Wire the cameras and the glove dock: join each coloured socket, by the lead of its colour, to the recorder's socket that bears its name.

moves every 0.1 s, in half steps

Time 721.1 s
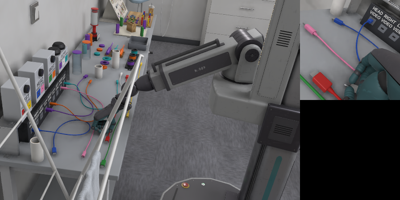C529 R471718563503598479401500485000t516537605i519558604m506536587r491531578l481532571e519659582

R500478512494504499500
R500480524486508498500
R501488542475510498500
R501494557469512497500
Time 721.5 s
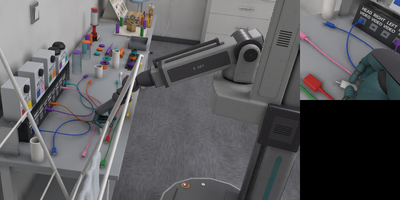C529 R471715566503596471401499489000t517538604i519558604m506536587r491531578l481532571e520658589

R500494559469514497500
R500494549475512498500
R500496535482508499500
R501500518489504498500
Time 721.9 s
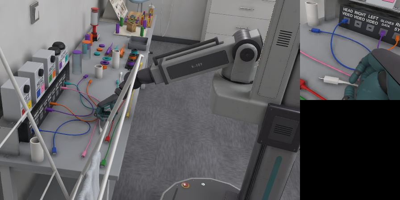C529 R471713577500587451400499498000t517538604i519558604m506536587r491531578l481532571e521660602

R499500506
hold
hold
R497504494500492500500t501498500i500502501
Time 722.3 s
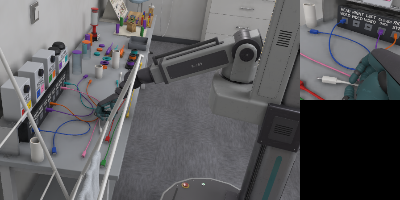C529 R471713577501587450400500499000t517538604i519558604m506536587r491531578l481532571e521660602

R493506485500484500500t500495501i499505501
R490508475500474500500t500492500i499508501
R486510468500468500500
R486512468500468500500
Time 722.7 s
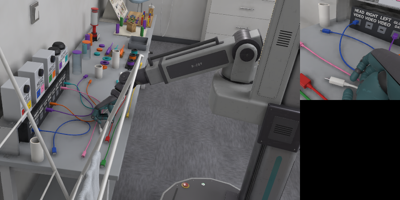C529 R470715572509587451402500481004t517531604i518564605m506536587r491531578l481532571e514662602

R489512473500472500500
R493514483500482500500
R496518490500492500500
R499520494
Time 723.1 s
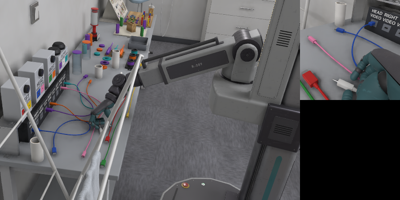C529 R469718568516587453405500468006t517530604i518566605m506536587r491531578l481532571e508665600

R501520496
hold
R500506502
Rr501500500
hold
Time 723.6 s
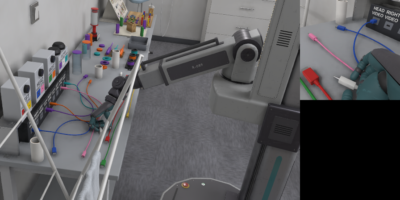C529 R469720567516587453405500467006t518530604i518565604m506536587r491531578l481532571e508667600

Ri499500501r501500499
Rr500500499
Rt500502500i500499501
Rt500505500i501496500
hold
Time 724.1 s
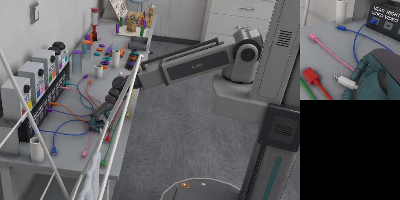C529 R469720567516587453405500467004t518531604i519563604m506536587r491531578l482532570e508667600

Ri500496500
Ri500495499
Rt499503500
R498504500498500500500t499503500i501495499
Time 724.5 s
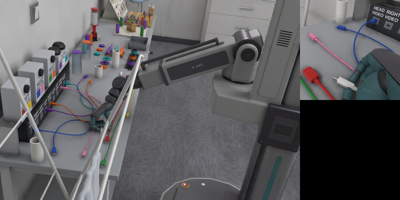C529 R469720567516587453405500467000t519533604i519558604m506536587r491531578l482532570e508667600

Rt499500500i500499500
Rt499507496i501493496m500499497r500499498l501500499
Rt500514493i502488492m500498496r500499496l502499496
Rt501518490i504484488m500498496r500499496
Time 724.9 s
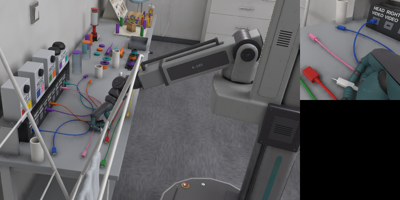C529 R469720567516587453405500467000t519535604i520556603m506535584r492531576l482531568e508667600

Rm500498496r500499496l502499496
Rt501517490m500498496r500499496l502499496
Rm500498496r500499496l501499496
Rm500499496r500499496l501499496
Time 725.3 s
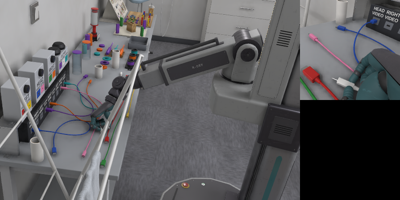C529 R469720567516587453405500467000t518536604i519556603m506533580r492530573l484530563e508667600

Rt501517489m500499496r500499496l501500497
Rm500499496r500499496l501500497
R498494500m500499496r500499496
R498486500
R498478500t501515490i503486490m500500497r500500496l500501499
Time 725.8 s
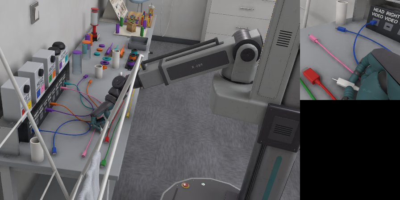C529 R469719567516587453405500467000t518536604i519556603m507532575r492528568l484530559e508666600

R500478502t501510494i502490494m500500497r500500496l500501499
R500486502t501508495i502492495l500501499
Rm500500497r500500497l500501499
Rm500501498
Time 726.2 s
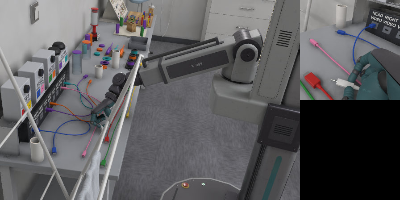C529 R469716567516587453405500467000t518536605i521557604m507532571r492528565l483531557e509663600

hold
hold
hold
R498480502
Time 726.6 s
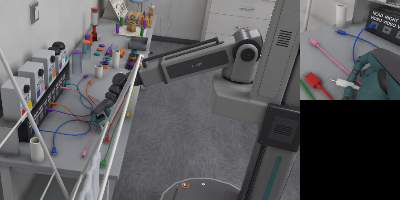C529 R469716567516587453405500467000t518536605i522557604m507532570r492528564l483531556e509663600

R498464502500502500500
R501458506500510500500
R501462508500520500500
R504470510500528500500
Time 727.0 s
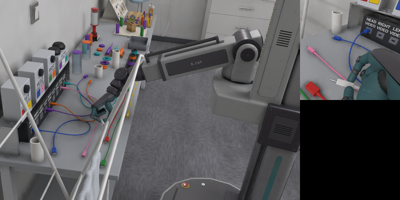C529 R469708568512587452403500475000t518536605i522557604m507532570r492528564l483531556e512656599

R504478512500534500500
R502480514500538500500
R500482514500538500500
R490488514500538500500t502510494i500490494
